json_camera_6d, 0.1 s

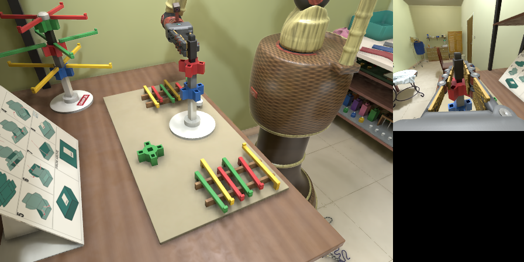R -21 -266 853, 28 60 -75, -96 17 -22, 26. Base. Camera 634, 0 -78 -62
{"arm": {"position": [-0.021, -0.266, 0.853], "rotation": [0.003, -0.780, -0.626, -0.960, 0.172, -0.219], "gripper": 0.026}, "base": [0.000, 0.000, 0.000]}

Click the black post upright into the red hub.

{"arm": {"position": [-0.021, -0.261, 0.857], "rotation": [0.003, -0.780, -0.626, -0.961, 0.172, -0.219], "gripper": 0.000}, "base": [0.000, 0.000, 0.000]}
